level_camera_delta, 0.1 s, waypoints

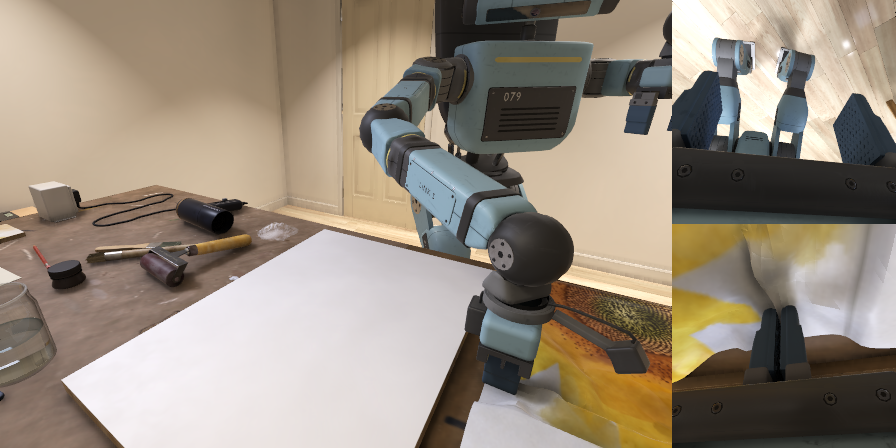R 198 329 311, 0 100 0, -55 0 -83, 2. L 616 73 658, 0 100 0, -98 0 -20, 94. Camera 342, -1 37 93, 100 2 0

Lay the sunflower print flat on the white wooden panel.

R499503500501501500498 L500500499
